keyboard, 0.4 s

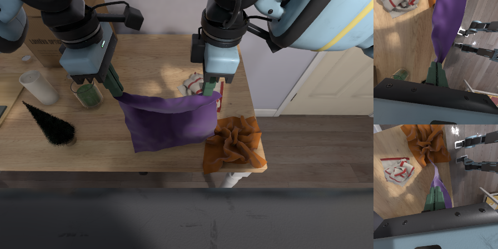R 45 293 271, -8 100 0, 0 0 -100, 1. L -151 294 271, 10 100 1, -1 1 -100, 2. Base. Head 0 58. Camera 1337, 0 85 53, 100 0 0

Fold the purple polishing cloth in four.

R> d1 r8 w1 x1 L> r8 w1 z3
